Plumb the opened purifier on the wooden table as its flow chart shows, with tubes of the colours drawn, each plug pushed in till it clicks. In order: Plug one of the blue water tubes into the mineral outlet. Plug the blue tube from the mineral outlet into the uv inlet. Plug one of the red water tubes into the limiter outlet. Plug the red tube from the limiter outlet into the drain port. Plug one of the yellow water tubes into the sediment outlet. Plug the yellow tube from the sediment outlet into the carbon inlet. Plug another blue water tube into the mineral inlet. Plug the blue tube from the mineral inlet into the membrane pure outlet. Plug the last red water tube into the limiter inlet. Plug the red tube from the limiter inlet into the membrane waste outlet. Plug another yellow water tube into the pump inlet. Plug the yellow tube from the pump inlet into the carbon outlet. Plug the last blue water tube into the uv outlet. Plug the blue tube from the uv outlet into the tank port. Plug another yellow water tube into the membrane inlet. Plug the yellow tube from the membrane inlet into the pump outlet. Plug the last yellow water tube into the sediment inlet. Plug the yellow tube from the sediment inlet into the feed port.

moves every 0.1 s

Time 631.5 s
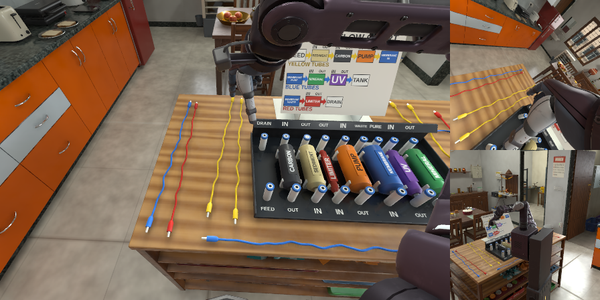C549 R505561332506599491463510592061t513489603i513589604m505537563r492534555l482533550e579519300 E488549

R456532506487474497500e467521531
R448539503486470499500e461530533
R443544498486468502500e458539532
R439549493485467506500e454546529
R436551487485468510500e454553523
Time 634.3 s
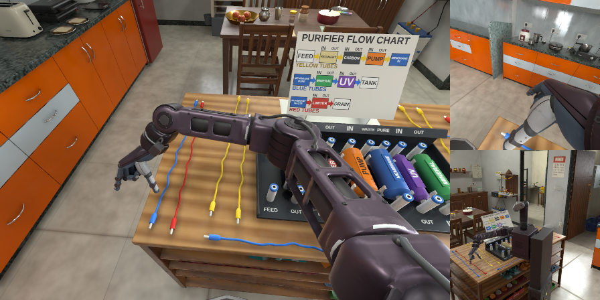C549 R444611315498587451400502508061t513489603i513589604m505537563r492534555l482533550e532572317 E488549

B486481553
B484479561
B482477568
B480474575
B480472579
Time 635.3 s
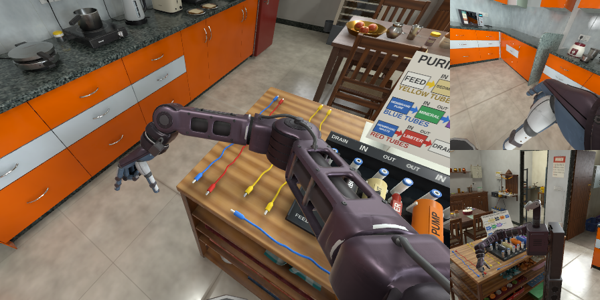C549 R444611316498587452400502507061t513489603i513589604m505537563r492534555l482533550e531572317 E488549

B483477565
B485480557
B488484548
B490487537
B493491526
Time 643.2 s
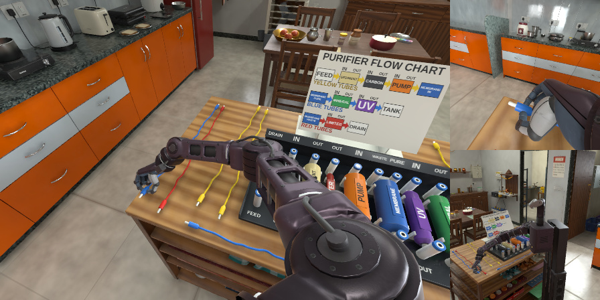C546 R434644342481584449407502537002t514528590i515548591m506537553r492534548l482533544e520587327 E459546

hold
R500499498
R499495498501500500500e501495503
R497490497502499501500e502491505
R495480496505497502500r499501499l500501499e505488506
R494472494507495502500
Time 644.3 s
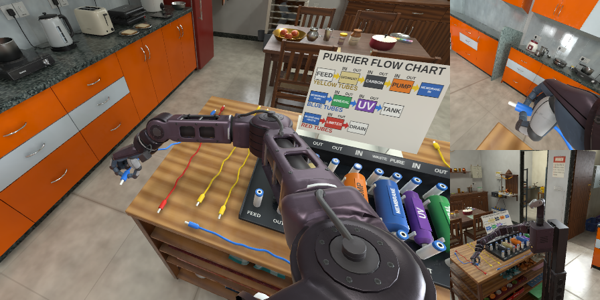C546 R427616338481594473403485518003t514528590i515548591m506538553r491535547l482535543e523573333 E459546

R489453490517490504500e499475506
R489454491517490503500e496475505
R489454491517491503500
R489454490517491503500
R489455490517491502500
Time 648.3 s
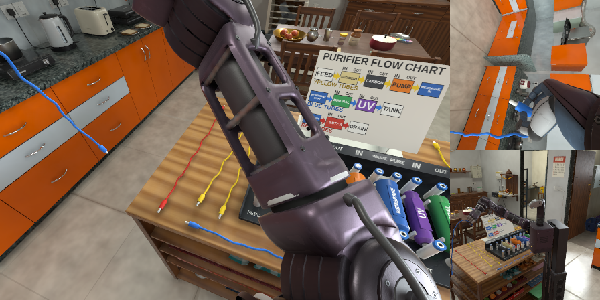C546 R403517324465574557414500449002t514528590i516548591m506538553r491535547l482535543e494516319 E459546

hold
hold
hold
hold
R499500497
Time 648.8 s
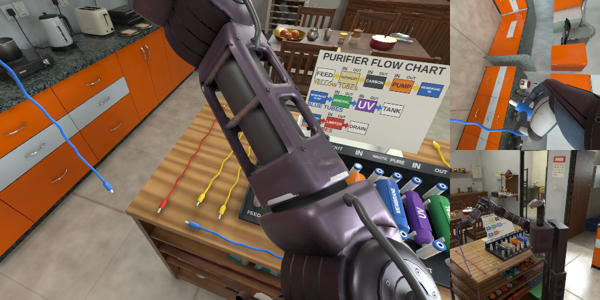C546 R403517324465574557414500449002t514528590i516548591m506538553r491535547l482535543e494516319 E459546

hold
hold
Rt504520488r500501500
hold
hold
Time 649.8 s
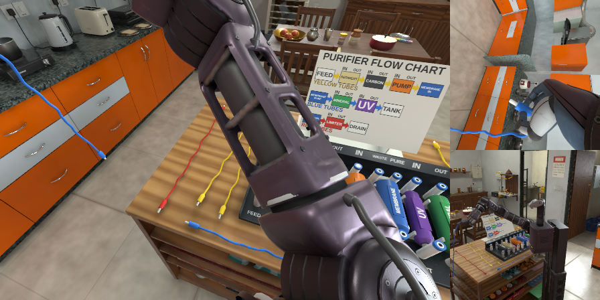C546 R403517324465574557414500449002t514528590i516548591m506538553r491536547l482535543e494516319 E459546

hold
hold
hold
hold
hold
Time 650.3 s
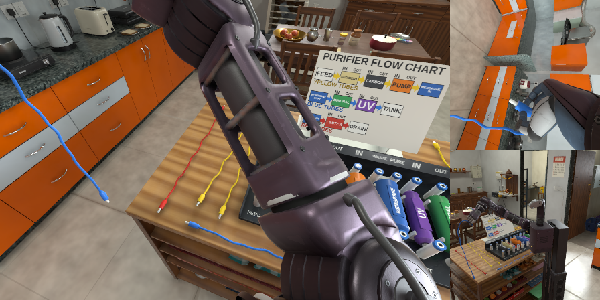C546 R403517324465574557414500449002t514528590i516548591m506538553r491536547l482535543e494516319 E459546

hold
hold
hold
hold
hold
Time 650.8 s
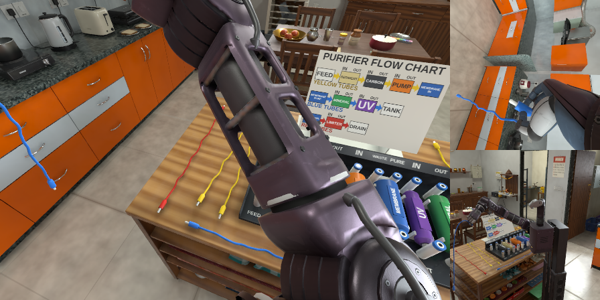C546 R403517324465574557414500449002t514528590i516548591m506538553r491536547l482535543e494516319 E459546

hold
hold
hold
hold
hold
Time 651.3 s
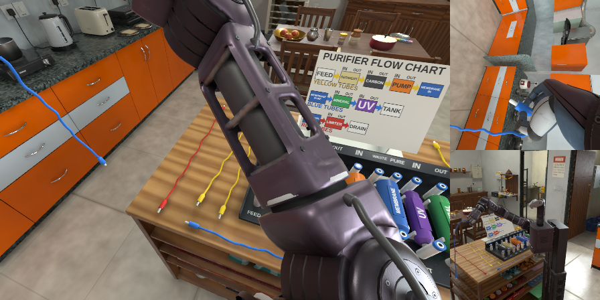C546 R403517324465574557414500449002t514528590i516548591m506538553r491536547l482535543e494516319 E459546

hold
hold
hold
hold
hold
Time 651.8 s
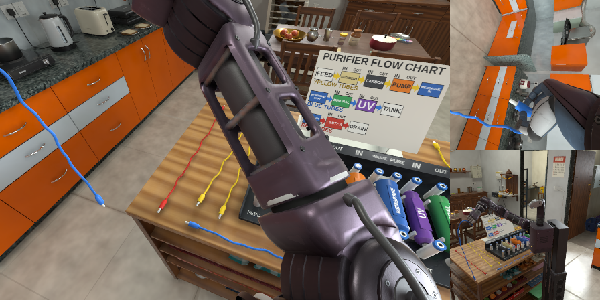C546 R403517324465574557414500449002t514528590i516548591m506538553r491536547l482535543e494516319 E459546

hold
hold
hold
B499500500
B496498499
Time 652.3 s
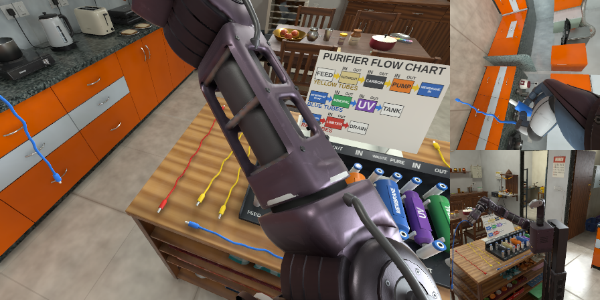C546 R403517324465574557414500449002t514528590i516548591m506538553r491536547l482535543e494516319 E459546

B492496498
B487493498
B482491497
B477488496
B472487494
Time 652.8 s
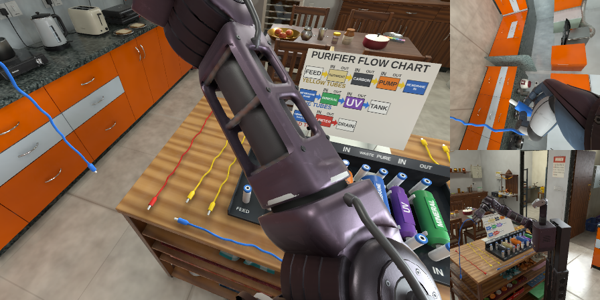C546 R403517323465574557414500449002t514528590i516548591m506538553r491536547l482535543e493516320 E459546

B468484494
B464482493
B460480493
B456479491
B452477491
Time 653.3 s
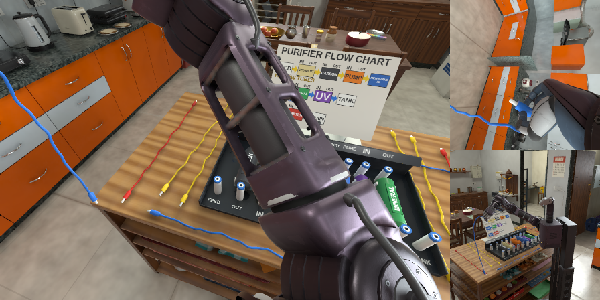C546 R403517324465574557414500449002t514528590i516548591m506538553r491536547l482535543e491516320 E459546

B449475490
B446473490
B443472489
B440471489
Rt504519489 B438470488
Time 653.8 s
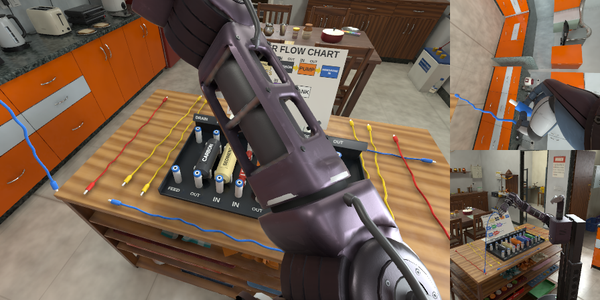C546 R403517324465574557414500449002t514528590i516548591m506538553r491536547l482535543e490516320 E459546

B436469488
B434468487
B433467487
B431466487
B431467487
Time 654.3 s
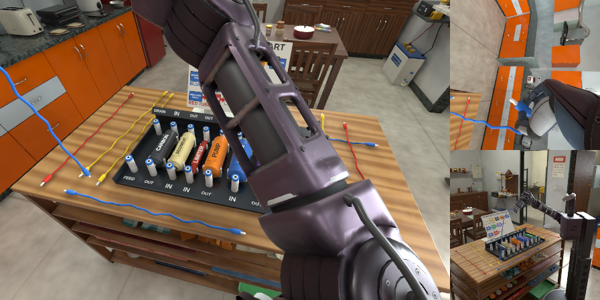C546 R403517324465574557414500449003t515528590i516548591m506538553r491536547l482535543e490516320 E459546

B431467487
B430466486
B431467487
B431467487
B433467487
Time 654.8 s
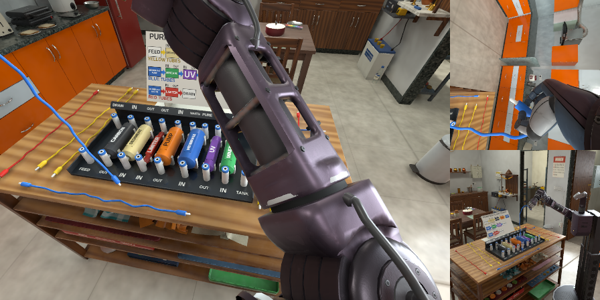C546 R403517324465574557414500449003t516528590i516548591m506538553r491536547l482535543e489516321 E459546

R500499497 B434468487
B435468488
B437469488
B439470488
B442472489
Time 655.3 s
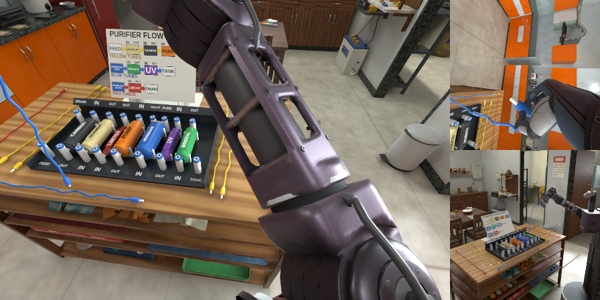C546 R403517324465574557414500449003t516528590i516548591m506538553r491536547l482535543e490516320 E459546

B445473490
B448475490
B451476490
B456478491
B459480492
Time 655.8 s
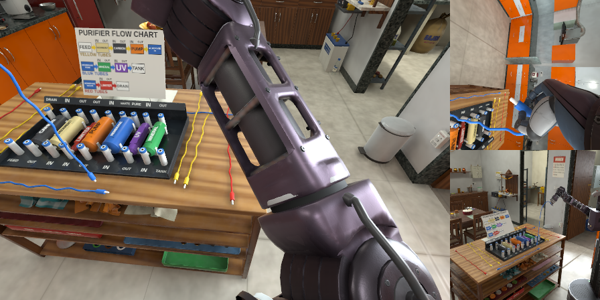C546 R403517324465574557414500449003t516528590i516548591m506538553r491536547l482535543e491516320 E459546

B462482493
B467484494
B472486495
B476488495
B481490496
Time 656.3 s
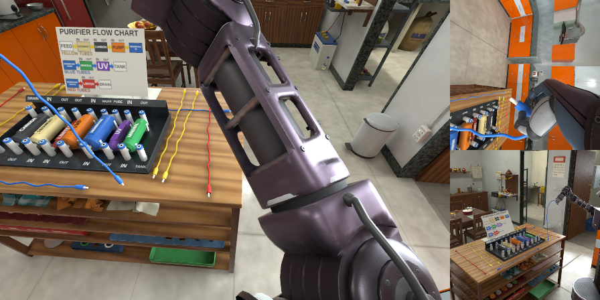C546 R403517324465574557414500449003t516528590i516548591m506538553r491536547l482535543e492516320 E459546

B485493497
B490495499
Rt501519489i504481486 B495497499
hold
hold
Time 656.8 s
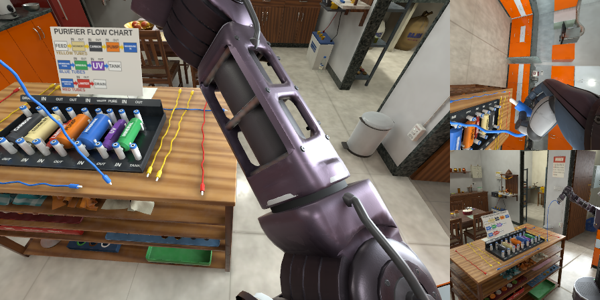C546 R403517324465574557414500449003t515528590i516548591m506538553r491536547l482535543e493516319 E459546

hold
hold
hold
hold
hold
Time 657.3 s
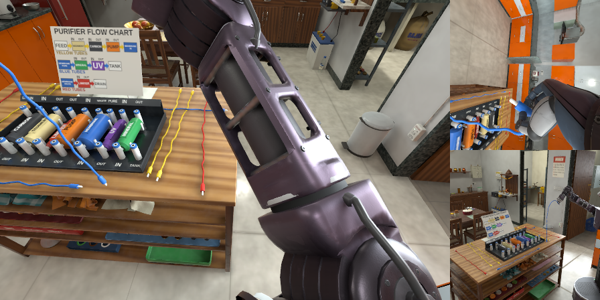C546 R403517324465574557414500449002t515528590i516548591m506538553r491536547l482535543e494516319 E459546

hold
hold
hold
hold
hold
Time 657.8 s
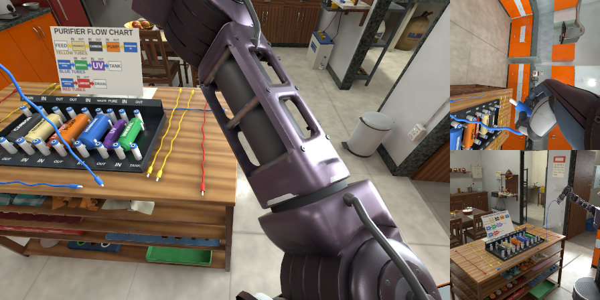C546 R403517324465574557414500449002t515528590i516548591m506538553r491536547l482535543e494516319 E459546

hold
hold
hold
hold
hold
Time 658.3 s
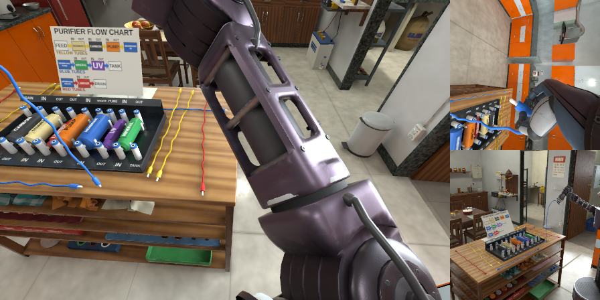C546 R403517324465574557414500449002t515528590i516548591m506538553r491536547l482535543e494516319 E459546

hold
hold
hold
hold
hold
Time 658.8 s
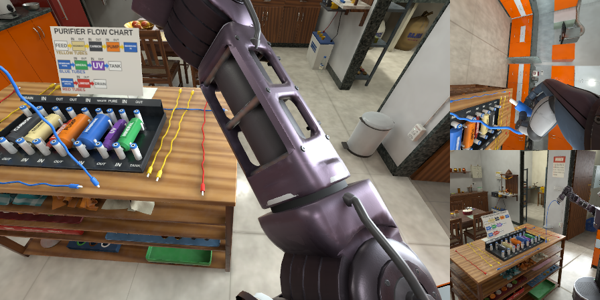C546 R403517324465574557414500449002t515528590i516548591m506538553r491536547l482535543e494516319 E459546

hold
hold
hold
hold
hold
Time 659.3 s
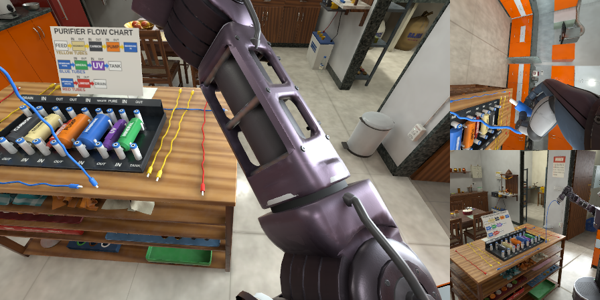C546 R403517324465574557414500449002t515528590i516548591m506538553r491536547l482535543e494516319 E459546

hold
hold
hold
hold
hold
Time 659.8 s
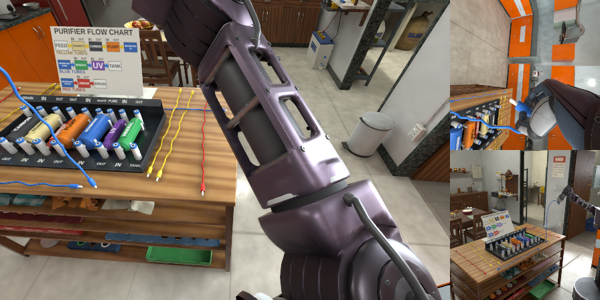C546 R403517324465574557414500449002t515528590i516548591m506538553r491536547l482535543e494516319 E459546

hold
hold
hold
hold
hold
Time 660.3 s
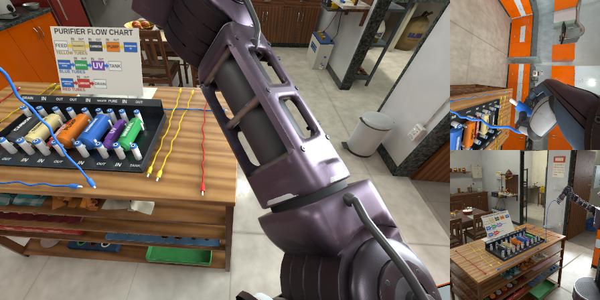C546 R403517324465574557414500449002t515528590i516548591m506538553r491536547l482535543e494516319 E459546

R501499498
R504499498
R508499498
R511500499
R515499500
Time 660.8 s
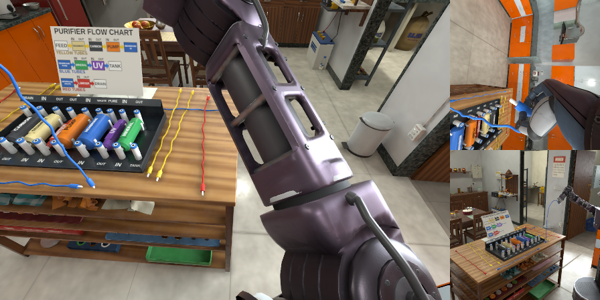C546 R407517324465574557414500449002t515528590i516548591m506538553r491536547l482535543e496516321 E459546

R519499500e519497507
R524499500e526494507
R527500501e528497508
R531499501e529501509
R535499502e532502509
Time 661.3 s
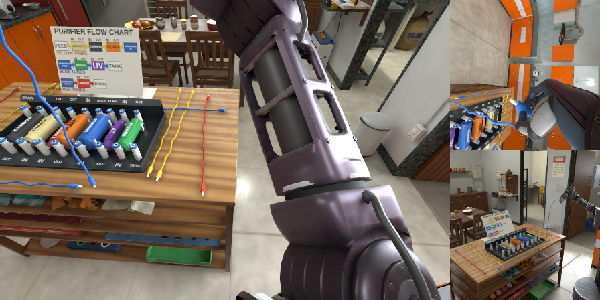C546 R421517325465574558414499449002t514528590i516548591m506538553r491536547l482535543e509515325 E459546

R539499502e539499506
R543499502e542499504
R547499502e544504504
R549499503e546505502
R548499503e546504498
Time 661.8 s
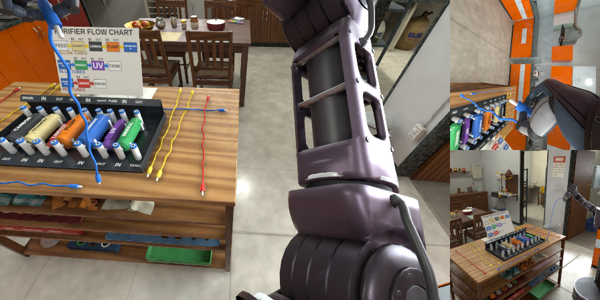C546 R444517328465574558414499449002t514528590i516548591m506538553r491536547l482535543e531516327 E459546

R545499502e541507497
R541499502e537508496
R536499502e534506494
R532500502e531506493
R528500501
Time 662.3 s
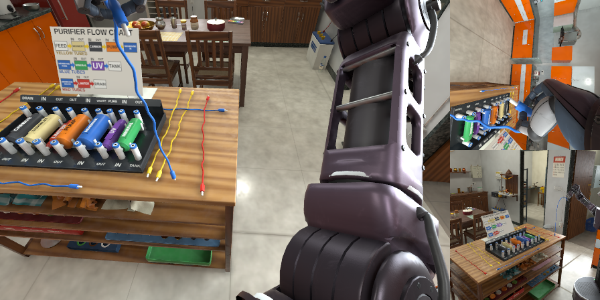C546 R464517329465574558414499449002t514528590i516548591m506538553r491536547l482535543e550520325 E459546

R524499501
R520499501
R516500501e515504495
R512500500500500499500e513501494
R506501499
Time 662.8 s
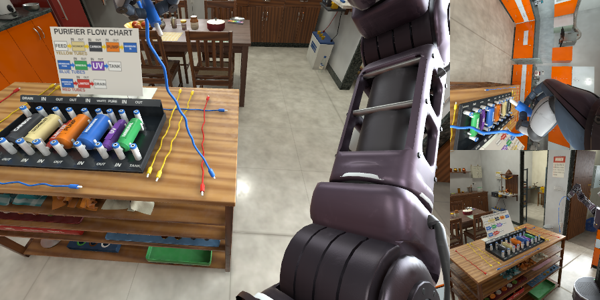C546 R473517330465574557414500449002t514528590i516548591m506538553r491536547l482535543e559523322 E459546

R501504500
R499509501
R498514502
R497518504
R495520507
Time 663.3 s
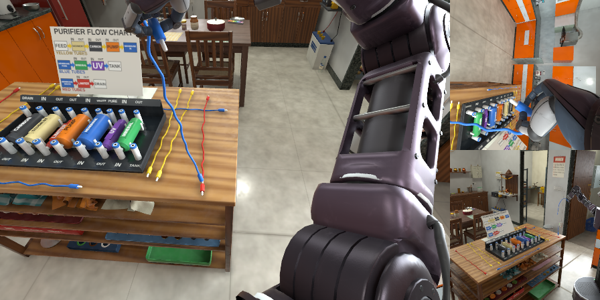C546 R473523332466574557414500449002t514528590i516548591m506538553r491536547l482535543e560526323 E459546

R492520510
R489519514
R485518520
R480517525
R476517531
